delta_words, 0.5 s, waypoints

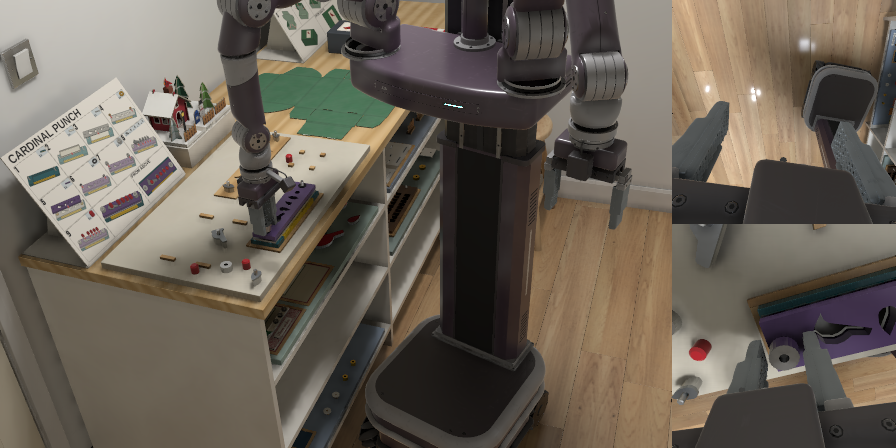R -230 976 1446, 0 100 0, 47 0 89, 34. L 334 708 1037, 0 100 0, -80 0 60, 94. Base. Camera 1048, -4 56 83, 100 7 0

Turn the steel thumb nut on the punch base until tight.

R up 1 away 1 ccw 63 L right 0 tipaway 0 B500500500
